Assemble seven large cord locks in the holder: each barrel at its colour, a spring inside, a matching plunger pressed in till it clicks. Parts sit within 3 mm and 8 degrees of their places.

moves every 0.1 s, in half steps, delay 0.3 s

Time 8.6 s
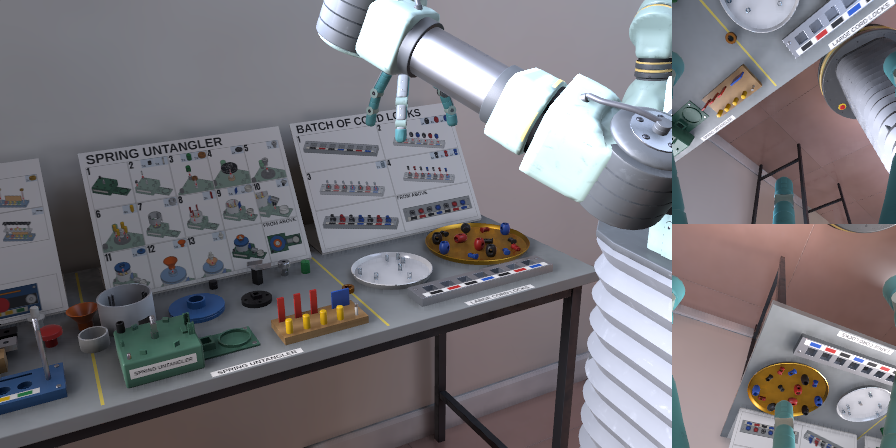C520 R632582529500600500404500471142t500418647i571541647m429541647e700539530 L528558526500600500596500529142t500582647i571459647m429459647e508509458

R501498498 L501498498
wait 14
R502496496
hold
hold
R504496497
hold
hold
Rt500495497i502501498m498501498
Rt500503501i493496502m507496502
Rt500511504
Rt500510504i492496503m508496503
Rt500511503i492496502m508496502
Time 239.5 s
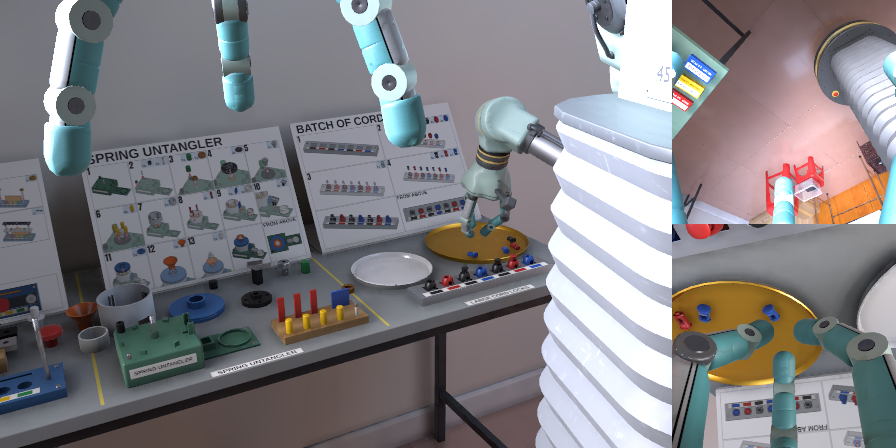C520 R564619555489596526405482524019t500483647i515508647m485509647e620586500 L488515328500600500485500599142t500582647i571459647m429459647e552466299

R505516512487530496500
R503510504493516496500
R502504501
hold
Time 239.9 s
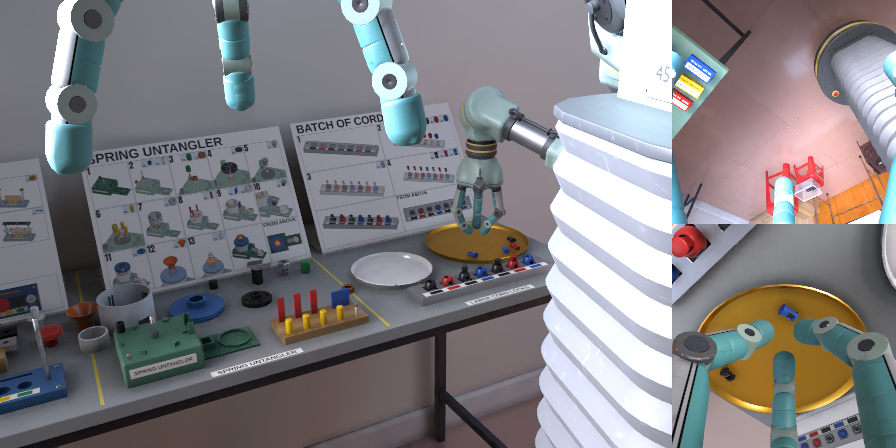C520 R566620562498600503428497569019t500483647i515508647m485509647e617579514 L489515329500600500485500599142t500582647i571459647m429459647e552466299

hold
hold
hold
hold
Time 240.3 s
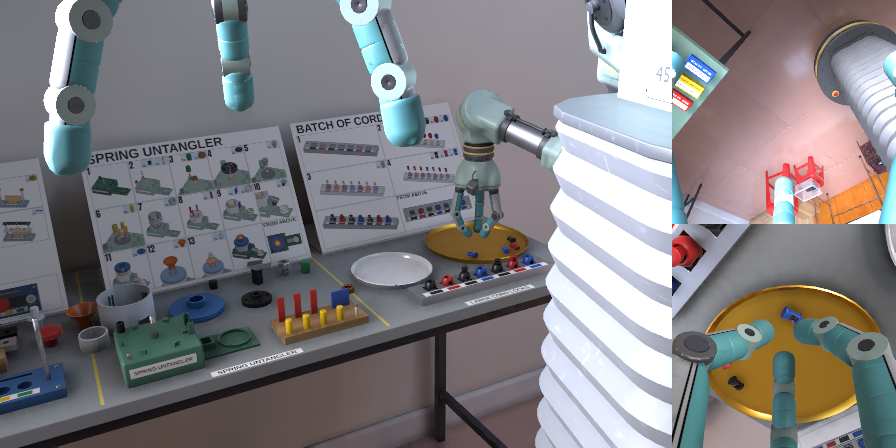C520 R566622563500600500433500574019t500483647i515508647m485509647e616579515 L489515329500600500485500599142t500582647i571459647m429459647e552466299

hold
R502496496
hold
hold
R503498499
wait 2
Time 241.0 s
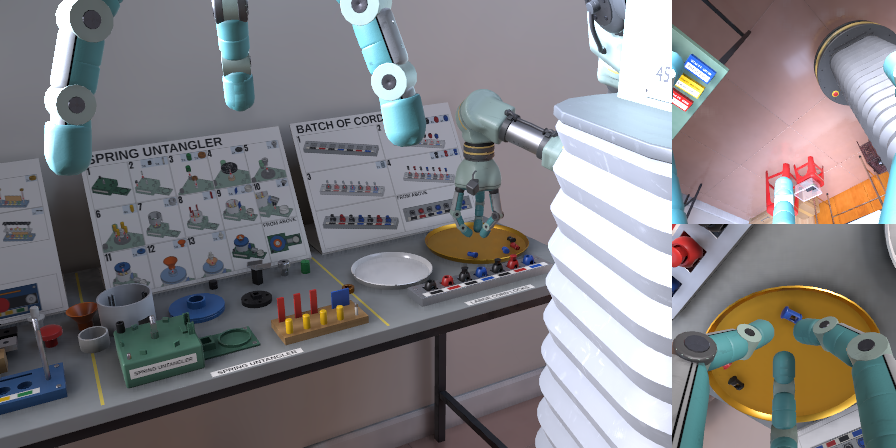C520 R566622562500600500433500574019t500483647i515508647m485509647e616579515 L489515329500600500485500599142t500582647i571459647m429459647e552466299

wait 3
Rt500505500i501501499m499501500
hold
hold
Rt500502500i501501500
hold
hold
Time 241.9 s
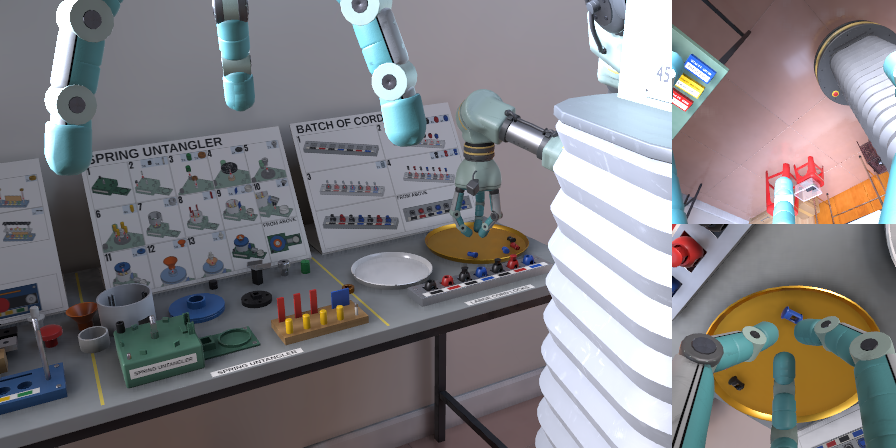C520 R566622562500600500433500574017t500487647i516509646m484510647e616579515 L489515329500600500485500599142t500582647i571459647m429459647e552466299

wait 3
R503516499
R503534499502502501500
R501546498
R503544499e479520474
R503538499500502500500
R503534499
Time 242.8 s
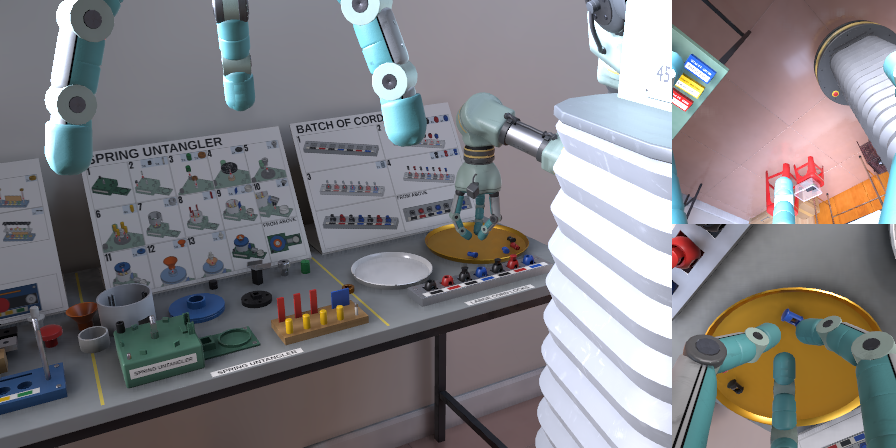C520 R566625562500600500433500574017t500488647i516509646m484510647e615580514 L489515329500600500485500599142t500582647i571459647m429459647e552466299

R503526499
R501518498
R501508498
hold
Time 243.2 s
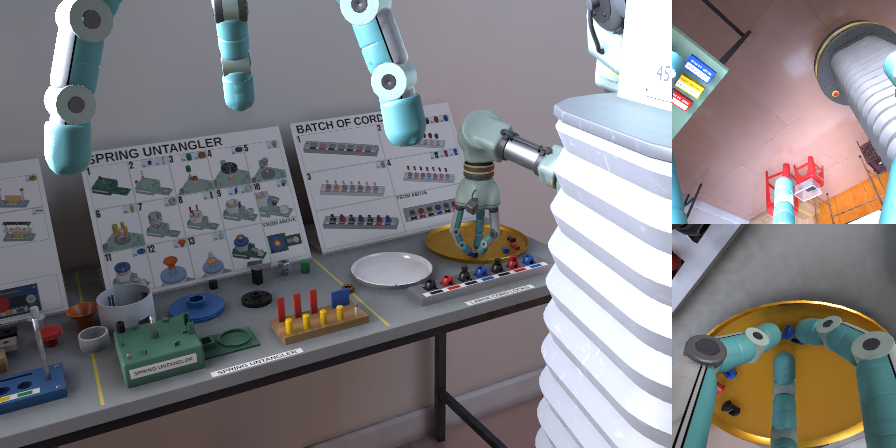C520 R567631562500600500434500575017t500488647i516509646m484510647e612583510 L488515329500600500485500599142t500582647i571459647m429459647e552466299

R503500499
hold
Rt500499500
Rt500504500i497498500m503498500
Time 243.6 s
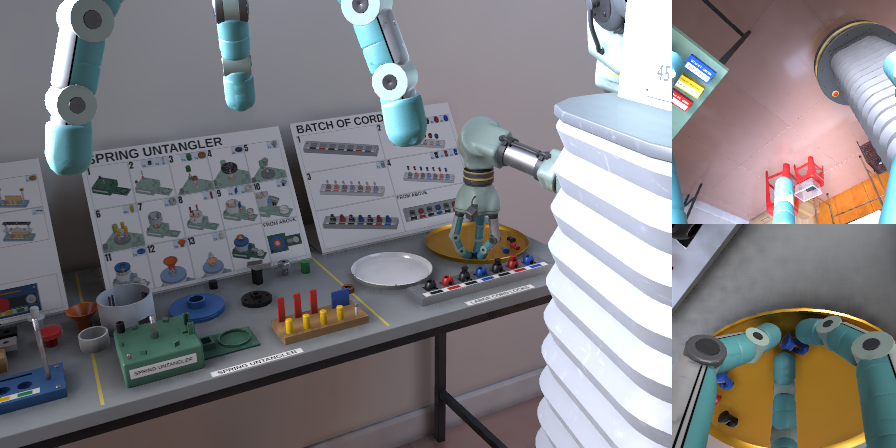C520 R566635562500600500434500575017t500489647i516509646m484510647e612583509 L489515329500600500485500599142t500582647i571459647m429459647e552466299

Rt500505500i496498500m504497500
hold
Rt500504500i496498500m504497500
Rt500503500i496498500m504498500
Rt500501500i498499500m504498500
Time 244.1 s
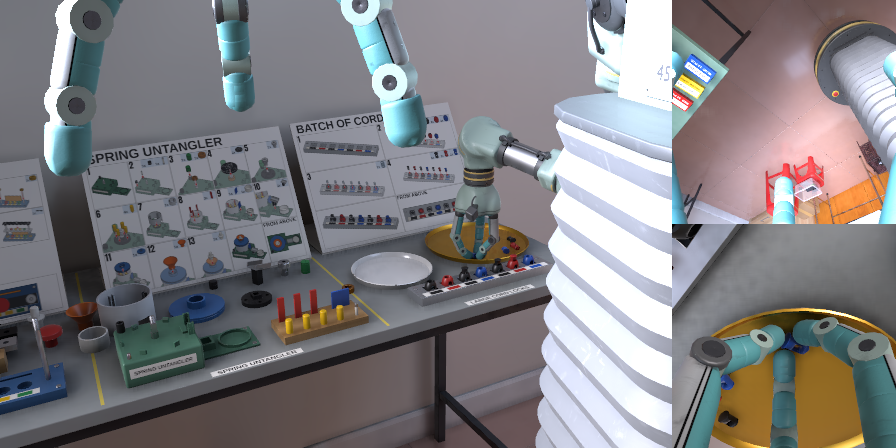C520 R567635562500600500434500575010t500492647i514508646m486508647e612583509 L489515328500600500485500599142t500582647i571459647m429459647e552466299

Rt500503498i497498498m504498498
Rt500504497i495497496m505497496
Ri495497497
Re509494509
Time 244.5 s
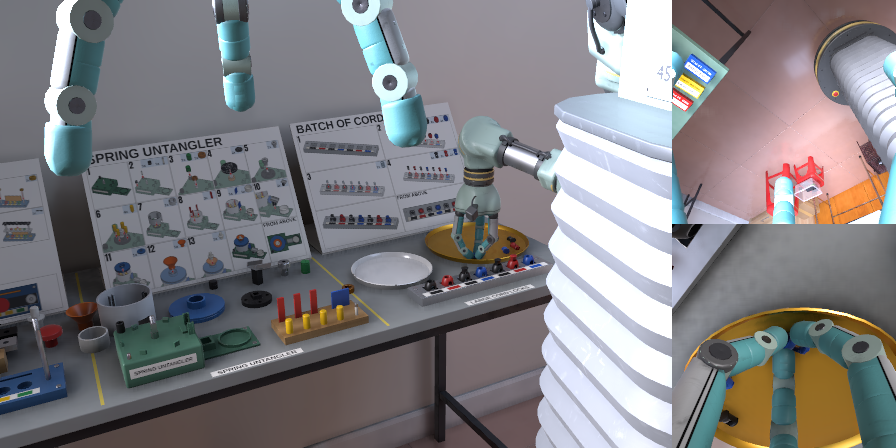C520 R566634562500600500434500575006t500494647i512507647m489506647e612583509 L489515328500600500485500599142t500582647i571459647m429459647e552466299

Rm504498498e522484520
Re531476528
R503486499
R503470499499498502500
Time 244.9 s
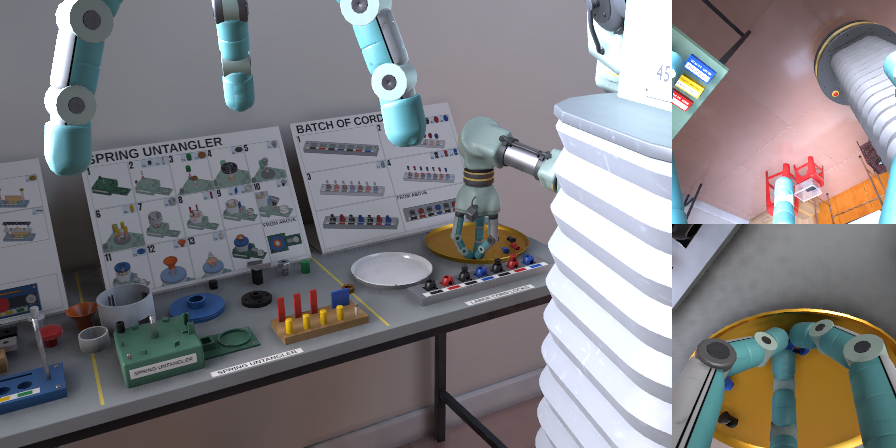C520 R567635562500600500434500575005t500495646i511507646m489506646e612583510 L488515329500600500485500599142t500582647i571459647m429459647e552466299

R500446500
R500426500
R502422501504494502500
R505432503507484504500
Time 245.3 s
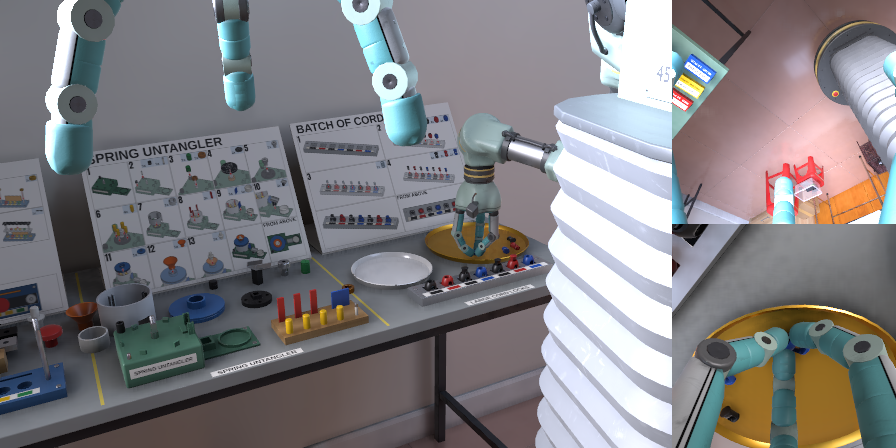C520 R567633562500600500434500575005t500495646i512507646m489506646e617580514 L489515329500600500485500599142t500582647i571459647m429459647e552466299

R507454504515468505500
R508476506523450507500e517514470
R513492506535430506500
R515498505545414504500
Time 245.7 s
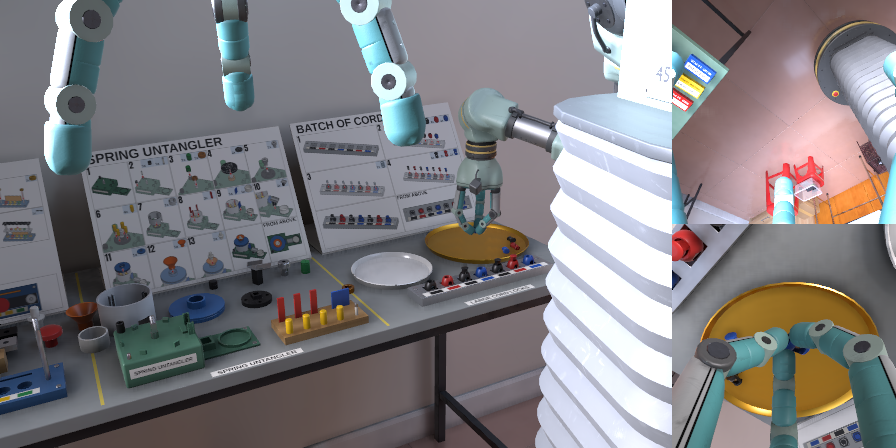C520 R567621563499600502431498572005t500495646i512507646m489506646e622574518 L488515329500600500485500599142t500582647i571459647m429459647e552466299

R520500501555404496500
R523498498563400491500
R527500491569398483500
R530500488571400477500
